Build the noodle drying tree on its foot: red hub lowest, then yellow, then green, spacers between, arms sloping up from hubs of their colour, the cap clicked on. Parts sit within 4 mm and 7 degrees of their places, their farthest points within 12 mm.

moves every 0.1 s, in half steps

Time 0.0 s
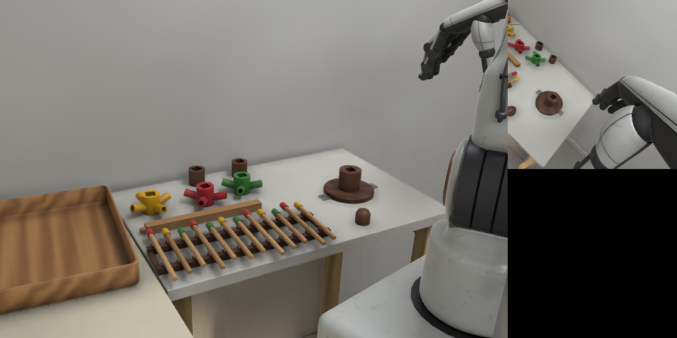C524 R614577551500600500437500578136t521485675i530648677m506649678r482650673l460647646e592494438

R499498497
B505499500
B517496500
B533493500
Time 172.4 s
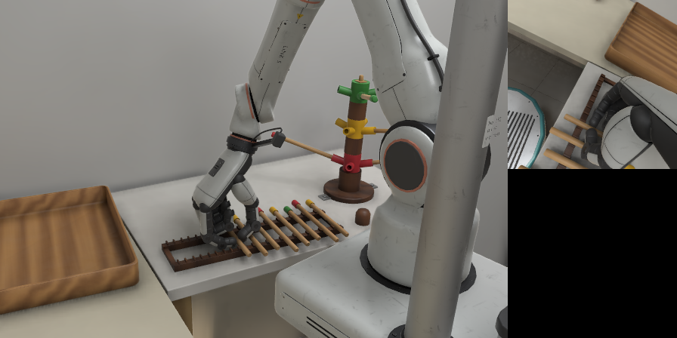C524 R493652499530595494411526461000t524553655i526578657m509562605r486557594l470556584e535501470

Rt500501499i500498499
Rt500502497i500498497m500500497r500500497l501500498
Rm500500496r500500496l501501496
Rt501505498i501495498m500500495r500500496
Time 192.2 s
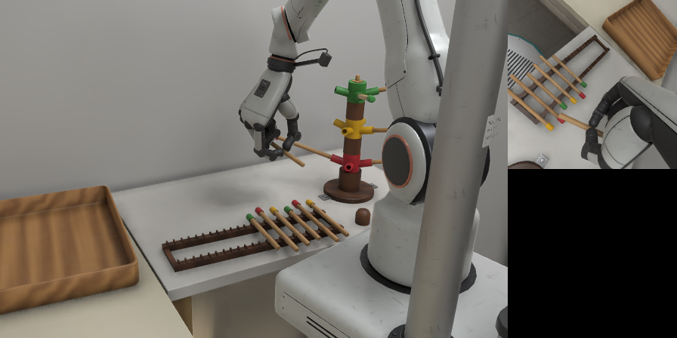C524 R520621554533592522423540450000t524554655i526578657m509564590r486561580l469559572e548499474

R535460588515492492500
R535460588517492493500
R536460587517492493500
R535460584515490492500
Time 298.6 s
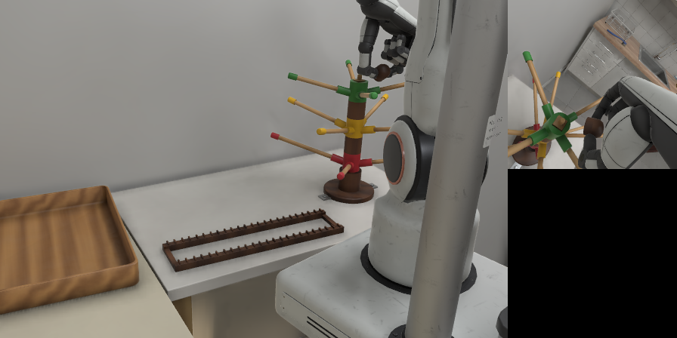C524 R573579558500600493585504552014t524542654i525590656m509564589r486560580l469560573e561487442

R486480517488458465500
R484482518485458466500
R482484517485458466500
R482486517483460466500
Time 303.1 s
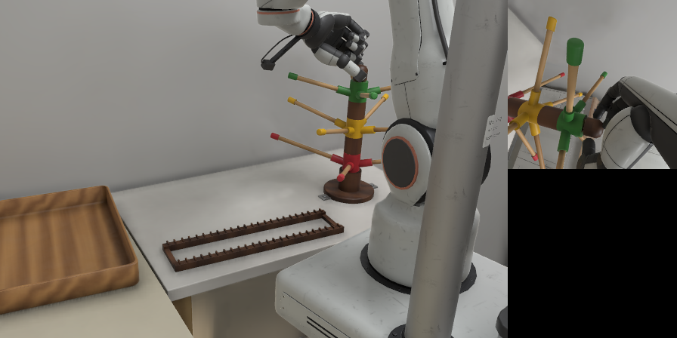C524 R566580568581557488514500599024t524535654i524598657m509562605r486557591l469556583e550492459

R496490499r500500503l501499501
R492480500
R487472500
R487472500
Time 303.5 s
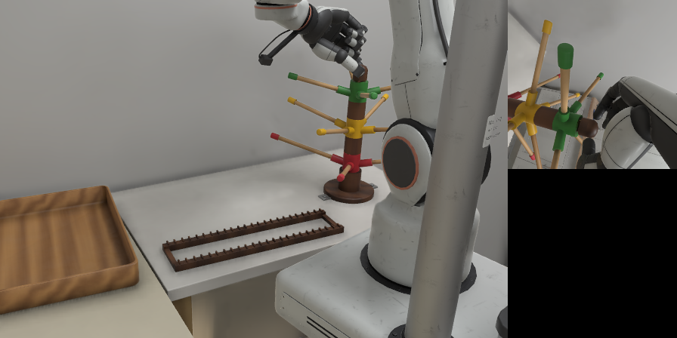C524 R565577569581557488514500599024t524535654i524598657m509562605r486557594l470555585e550492458

R489476501
R494484500
R498490499
R501496498
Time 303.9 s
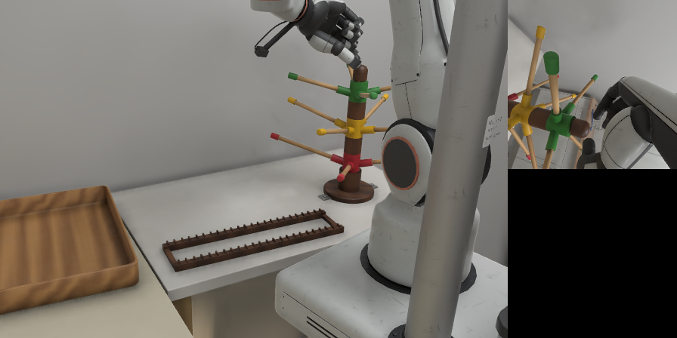C524 R563573569581557488514500599024t524535654i524598657m509562605r486557594l470555585e550491457

hold
hold
R503498499503504505500t501506500i501494500
R504496499506506508500t501512500i502489500
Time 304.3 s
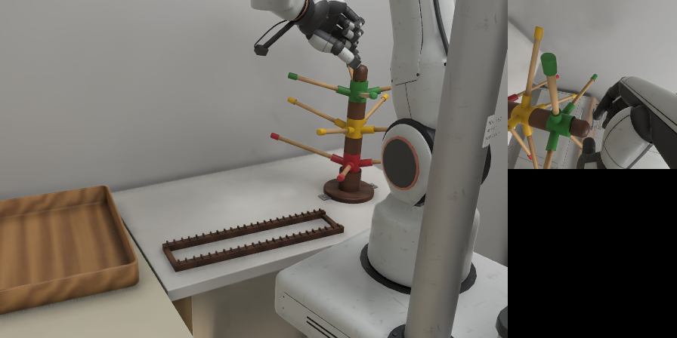C524 R563573569580559488516499599020t524538654i524595657m509562605r486557594l470555585e550491457

R505492497510510514500t500512500i501488500
R506490495515514519500t500508500i500495500
R508488496518516524500t500494500i500499499
R508488496517520526500t500498499i501496498m500500498r500500498l500501498
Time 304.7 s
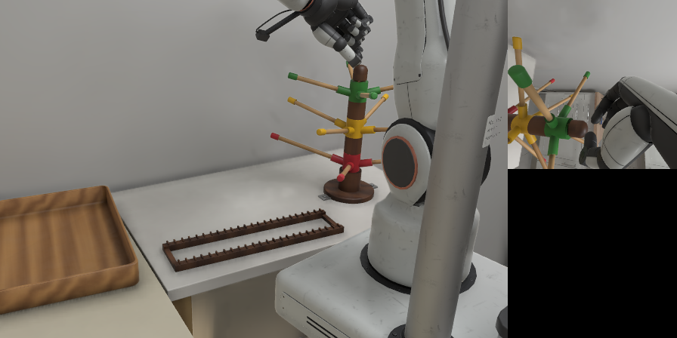C524 R563572568568572487527491596010t524544655i525587656m509562605r486557594l470555584e552490454

R507488498517522526500t500498500i500498500m500500501r499500500l500501500
R505488497519522527500t500505500r500500501l500500501
R506488495519522527500t500505499i500497499m499500500r500500499l501500500
R506490495517522526500t500503500i500500501m499500500r500500501l500499500
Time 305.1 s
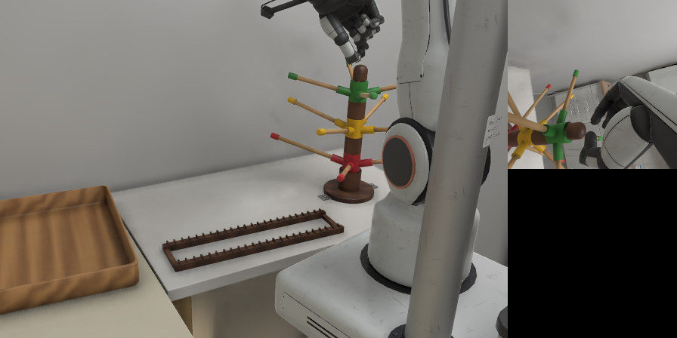C524 R563570568549586488546486588004t524547654i525584656m509562605r486557593l470556584e554489451

R505490497516522524500t500502499i500497499m500500499r500500499l500500499
R505490497516524524500t500500501i500501501m500500501r500500501l500500501
R505490497515524526500i500501500
R507490498513524525500
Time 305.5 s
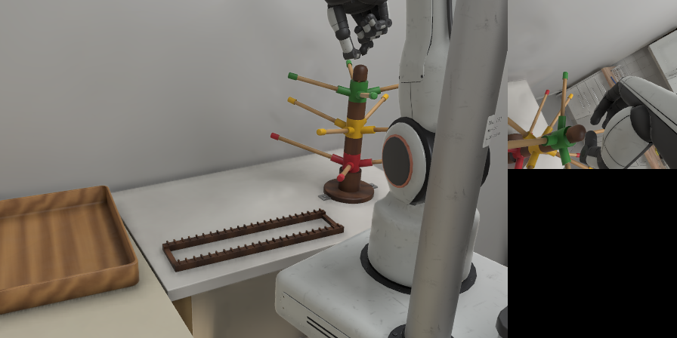C524 R563569568530595491563487577004t524548655i525585657m509562605r486557594l470556585e556488449

R508490496513526525500
R508492496513526525500
R507492498512524523500
R505492497510522522500
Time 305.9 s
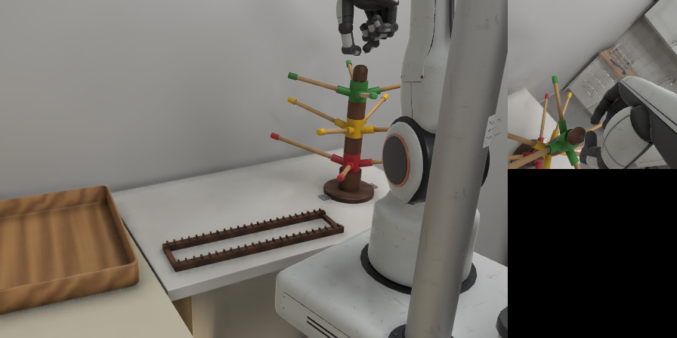C524 R564568568511599497578494562004t524548655i525585657m509562605r486557594l470556585e558488447

R503492497509520519500
R503494497506516514500
R503502497503512509500
R503510499503508505500
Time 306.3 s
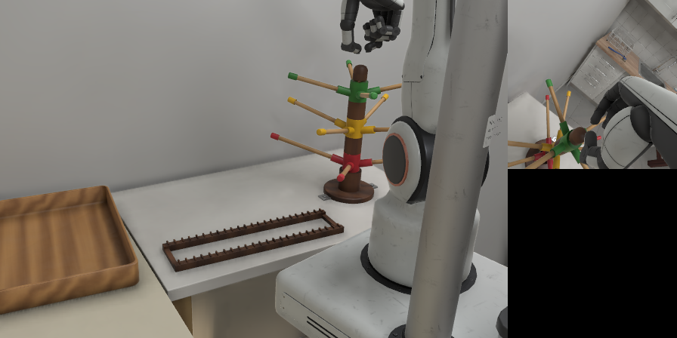C524 R564568568500600501585499553005t524548655i525585657m509562605r486557594l470556585e559488446

R501516498501504503500
R501520498
R501514498
hold
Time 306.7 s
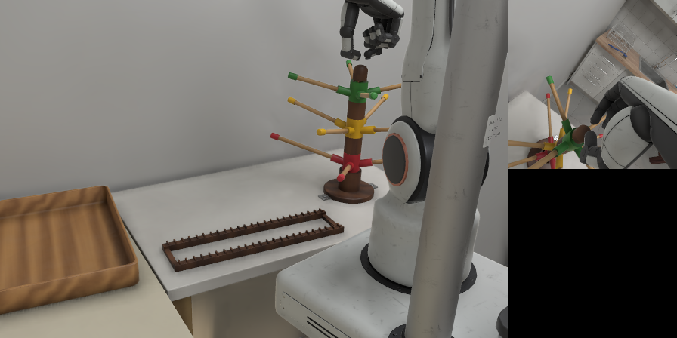C524 R564571568500600501586500552005t524548655i525585657m509562605r486557594l470556585e559488447

hold
R502502501500498500500t500503500i500497500
R504508501t500505500i500495500
R502510501t500505500
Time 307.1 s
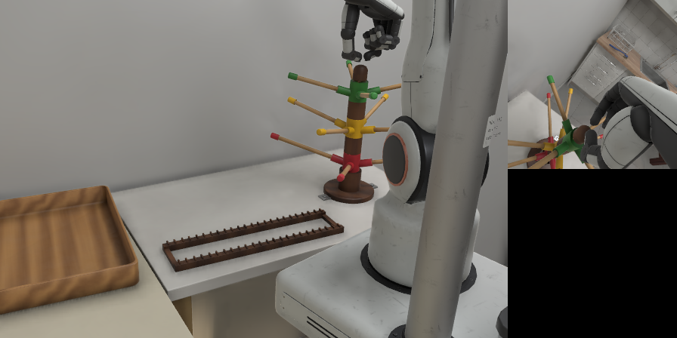C524 R564572568500600501585500553000t524551655i526582657m509562605r486557594l470556585e559488447

R501506498t500504500i501495500
R501504498t500503500i501495500
R501506498t500503500i501495500
R501510498t500504500i500495500
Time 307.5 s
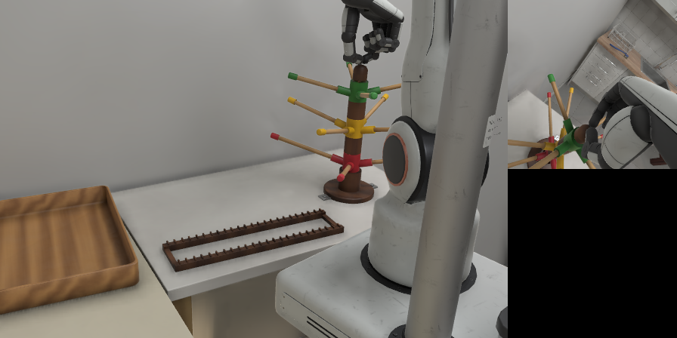C524 R564574568500600501585500553000t525555655i527577657m509562605r486557594l470556585e559488447

R499514497t500504500
R499516491t500504500
R496522486t501507496i501493496m500500498r500500498l500500498
R495526484t502514492i503485492m500500495r500500496l501500496
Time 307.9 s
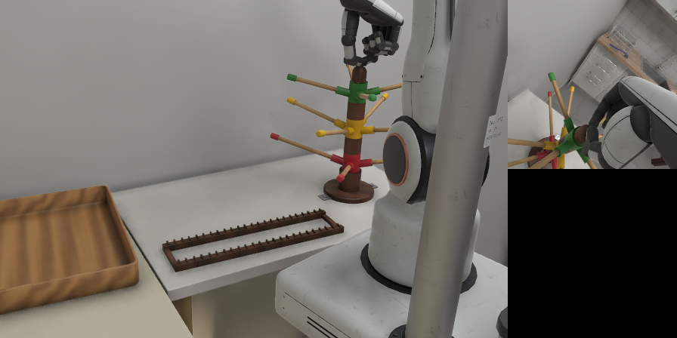C524 R564575567500600502585499553000t525558653i527575655m509562604r486557593l470556584e559488446

R495530484t503519489i504480488r500500496
R496528486498500499500m500500495r500500496l501501496
Ri504482491m500500496r500500496l501501496
R501526498m500500496r500500496
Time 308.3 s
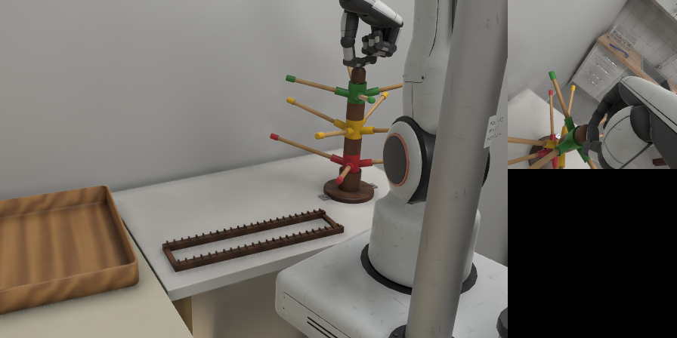C524 R563576566499600503585499553000t524558652i527573654m509562598r486557587l470557578e559487445

R503526503i503483491m500500496r500501496l500501497
R503526503m500500496r500501496l500501497
Rm500500496r500501496l500501497
Rm500500496r499501496l500501497
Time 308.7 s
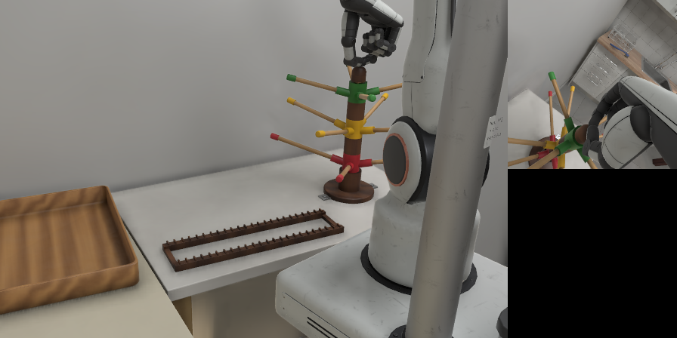C524 R563576567499600502585499553000t525558652i528573654m509562593r486558582l470558575e559488446

Rm500501496
R499524497t503517491i503484491m500501498
R499510497t501507495i501494496m500500503r500500502l501499502
R501492498t499489501i498514501r500499505l500499505
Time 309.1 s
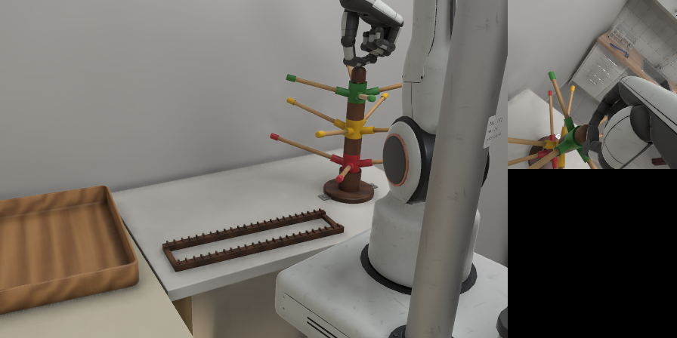C524 R563576566499600501585500553000t524558652i527573654m509562592r486558582l470558574e559488446

R501466498t499477502i498521502m500499508r500499512l501498509
R501442496t499475504i497527503m500499507l500498507
R501434482t499482503m500500509l500500504
R502436465t500493500i499508501m500500508r500500503l500500502
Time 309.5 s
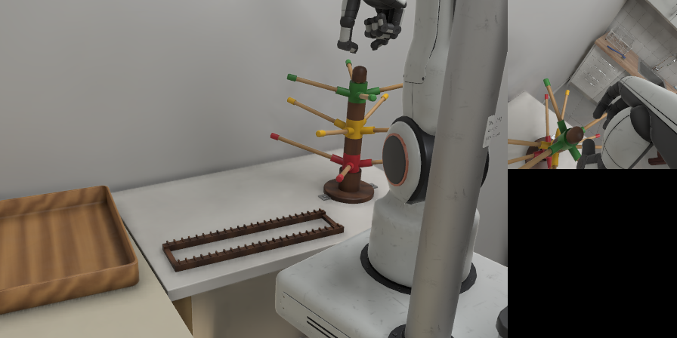C524 R564564564500600501585499553027t523532656i524601656m509561602r486557593l469556583e560487442

R503434451i499501500l501500502
R503436442t500500499
R502444446t500501500
R503454455
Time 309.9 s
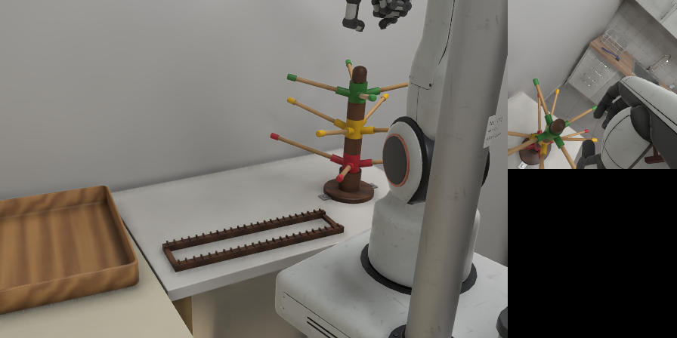C524 R564551553500600502585499553028t523532655i523601656m509561606r486557594l470556584e562486430

R501468469i500499500
R500480479t500501500
R501490490
hold
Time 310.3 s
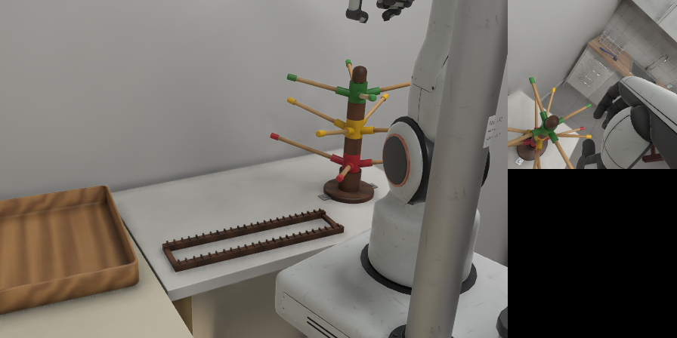C524 R564547549500600502585499553026t523533655i523600656m509561606r486557594l470556584e564486426

R500500500
hold
hold
hold
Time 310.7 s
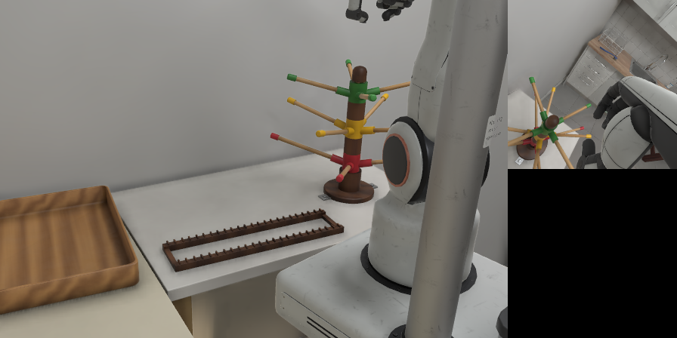C524 R564547549500600501585500553026t523533655i523600656m509561606r486557594l470556584e563486426

hold
hold
hold
hold
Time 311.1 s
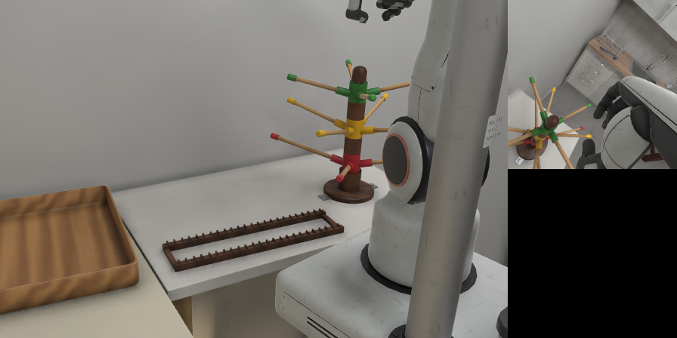C524 R564547549500600501585500553026t523533655i523600656m509561606r486557594l470556584e563486426

done
